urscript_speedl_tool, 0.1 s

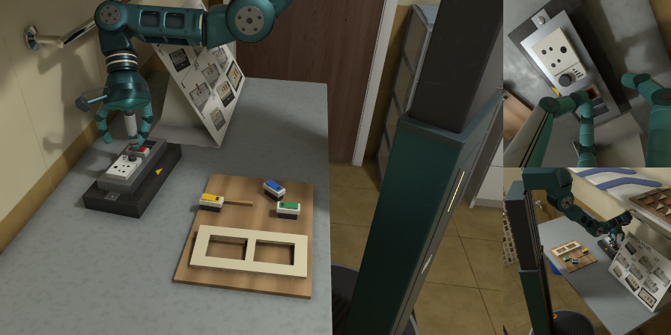R -240 482 749, -1 100 -1, -28 1 96, 34, tips 0 -7 153, 53 30 153, -7 4 153. Base. Camera 572, 1 59 81, 100 -2 0

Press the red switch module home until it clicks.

speedl(in_tool([0.000, -0.001, -0.034, 0.00, 0.00, 0.00]), a=5)
rq_move(189)
set_thumb([0.000, 0.000, 0.000])
set_index([0.000, 0.000, 0.000])
set_middle([0.000, 0.000, 0.000])
set_base([0.000, 0.000, 0.00])
